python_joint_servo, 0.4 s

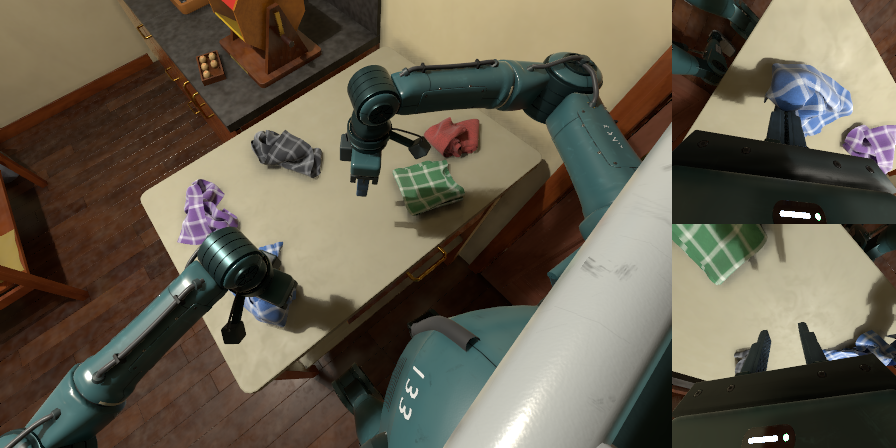R joints 86 36 -76 107 89 -97 20, 438 -112 981, 5 7 -100, -77 64 1, 40. L joints 82 46 -81 125 87 -96 22, 360 149 937, 2 0 -100, 84 54 1, 3. Torso joints 366. Base. Camera 153 85 1505, 41 -17 -90, -56 -83 -9
right.servo_j([1.494, 0.631, -1.326, 1.870, 1.546, -1.698, 0.353])
right.gripper.move(0.040)
left.servo_j([1.439, 0.800, -1.413, 2.182, 1.516, -1.672, 0.376])
left.gripper.move(0.003)
torso.move(0.366)
base.move(0.000, 0.000, 0.000)

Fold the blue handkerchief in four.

left.servo_j([1.464, 0.771, -1.393, 2.183, 1.554, -1.697, 0.409])
left.gripper.move(0.005)
